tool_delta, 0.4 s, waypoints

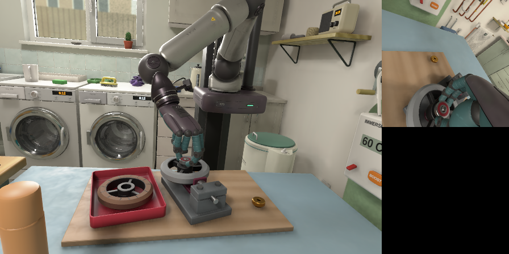R 4 241 551, 0 100 0, 75 0 -66, 23, tips 15 28 124, 24 66 125, 6 66 125, -10 43 56, -22 42 51. Camera 330, 2 28 96, 100 -7 0

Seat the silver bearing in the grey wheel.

R500500498500500500487t500501500i500500500m500500500r500500499l500500500
